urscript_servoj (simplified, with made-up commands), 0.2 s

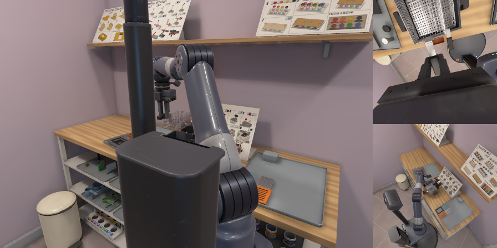R joints -58 40 49 -1 91 54, 357 462 290, 2 -1 -100, 7 -100 1, 21. Torso joints 505. Base. Camera -371 -178 563, 78 55 -31, 58 -82 0
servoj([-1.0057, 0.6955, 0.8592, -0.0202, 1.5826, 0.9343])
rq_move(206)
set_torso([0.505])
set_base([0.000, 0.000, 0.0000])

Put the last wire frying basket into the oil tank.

servoj([-1.0359, 0.7598, 0.8127, -0.0220, 1.5567, 0.9650])
rq_move(254)
set_base([0.000, 0.000, -0.0001])
